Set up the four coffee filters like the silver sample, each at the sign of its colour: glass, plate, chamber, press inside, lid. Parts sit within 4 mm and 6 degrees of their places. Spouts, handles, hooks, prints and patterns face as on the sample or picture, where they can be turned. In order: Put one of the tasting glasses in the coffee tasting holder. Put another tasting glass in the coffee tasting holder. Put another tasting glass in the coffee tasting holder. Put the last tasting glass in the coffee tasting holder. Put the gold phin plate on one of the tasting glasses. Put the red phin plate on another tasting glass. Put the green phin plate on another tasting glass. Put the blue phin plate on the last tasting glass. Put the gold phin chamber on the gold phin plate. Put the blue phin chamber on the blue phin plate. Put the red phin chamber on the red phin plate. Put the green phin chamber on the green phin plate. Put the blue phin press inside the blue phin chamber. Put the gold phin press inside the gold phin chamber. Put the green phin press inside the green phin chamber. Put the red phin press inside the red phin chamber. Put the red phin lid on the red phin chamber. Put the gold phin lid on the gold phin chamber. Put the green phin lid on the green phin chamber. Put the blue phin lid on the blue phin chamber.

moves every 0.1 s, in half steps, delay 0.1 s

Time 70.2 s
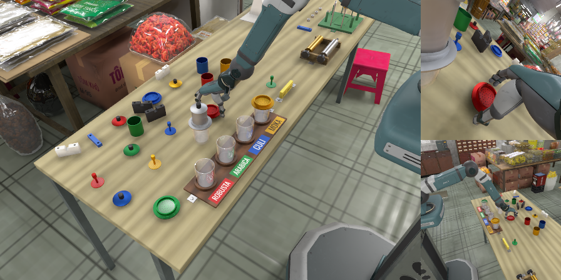C546 R493691473499600501417498555085t515497624i524597625m507597626e559565433

hold
hold
Rt500506500i500495500m500495500
hold
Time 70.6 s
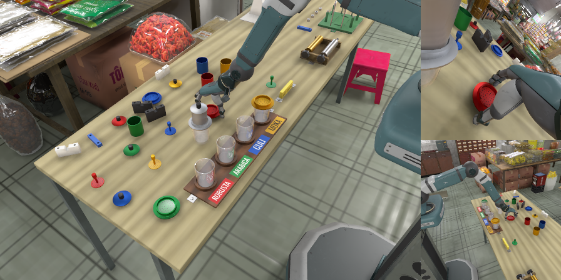C546 R493692473498600501417498555084t515497624i524596626m507597625e559565433

hold
R500504500t500507500i500495500m500495500
Rt500507500m500495500
Rt500507501i500495500m500495500
Rt500504501i499500500m500495500
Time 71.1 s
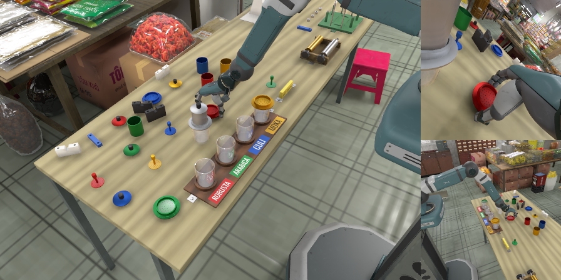C546 R493692473499600501417498555073t515502624i524589625m507591625e559565433

Rt500502501m500495500
Rt501505500i500498500m500499500
Rt501514500i500493500m500495499
Rt501523499i500490500m500492499
Rt501525499i499489500m500490499
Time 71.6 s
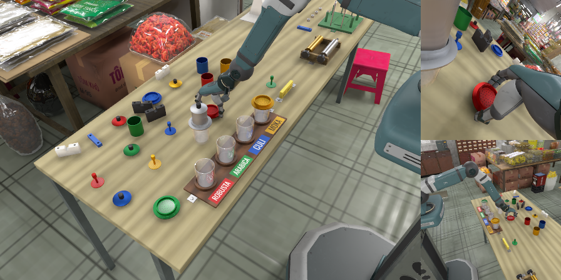C546 R493691473499600501417499555071t515502624i524588625m507588625e559565433

Rt501525499i499489500m500490499
Rm500489499
Rt502525499
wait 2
R500502500t502523499i499491500m500491499
R500496500t502521499m500492499
R500476500t502520500i499492500
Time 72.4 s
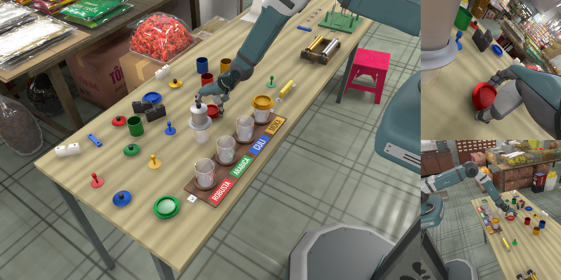C546 R493691473499600501417499555069t515503624i524587626m507588625e559564433

R504448498t501519500m500493500
R513422487t501518500
R528414473500498500500
R543420454t501517500i498492500m500492499
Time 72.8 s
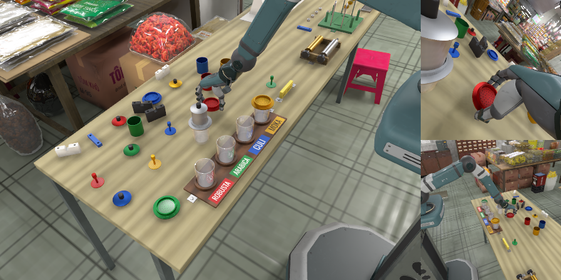C546 R495678470498600501417498555069t515504624i524588626m507588626e562551431

R554434437498496499500t501516500
R557450422498492499500
R556460412501490498500i499492500m500493499
R550470406500488500500
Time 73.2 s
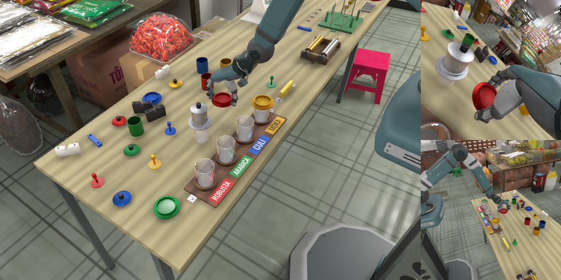C546 R507666456498600501414498551069t515503624i523588625m506588625e569536423

R542478398498486499500t500516500
R528484393498482499500
R513490391498480499500
R498494388498476499500
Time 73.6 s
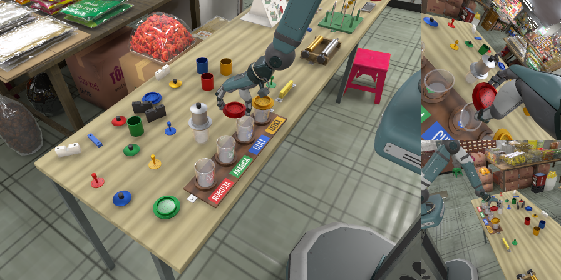C546 R513663435498600501409498541069t515503624i524588625m506588625e571528413

R483498388498474499500
R466502393498474499500
R452506396498476499500
R440510402500476500500
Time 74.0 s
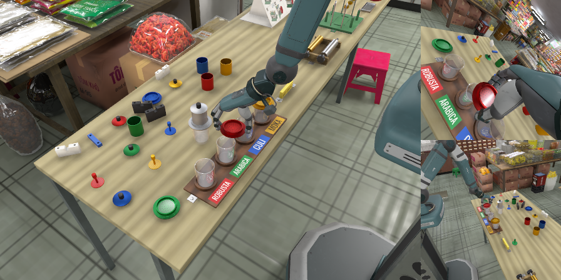C546 R508663414499600501403499524069t515503624i524588625m506588625e567528403

R434512408500478500500
R430514417499480502500
R433516427499484502500
R447516446499488502500
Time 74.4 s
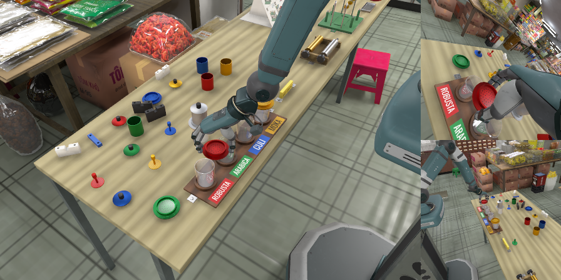C546 R494666397499600500400499510069t515503624i524588625m506588625e561533394

R464514464500492500500
R483508482
hold
hold
